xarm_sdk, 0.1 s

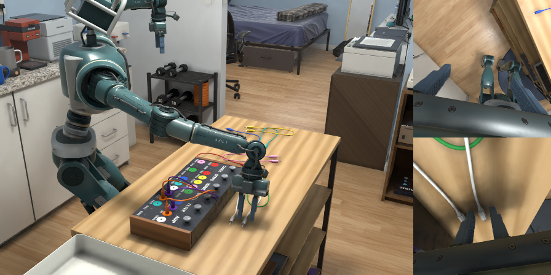R 442 -677 822, -21 -30 -93, 82 -58 0, 28. L 331 251 1152, 0 0 -100, 0 -100 0, 110. Base. Camera 21 -1800 1621, 23 88 -41, 97 -25 1
right.set_servo_cartesian([441.9, -676.8, 822.5, 179.9, 21.7, 54.7])
right.set_gripper_position(213)
left.set_servo_cartesian([330.8, 251.5, 1151.8, 180.0, 0.0, 0.1])
left.set_gripper_position(850)
base.move(0.0, 0.0, 0.0)

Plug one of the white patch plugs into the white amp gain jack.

right.set_servo_cartesian([440.2, -679.3, 811.6, 179.9, 21.7, 54.7])
left.set_servo_cartesian([330.7, 251.5, 1151.8, 180.0, 0.0, 0.1])
base.move(-0.1, 0.1, 0.0)
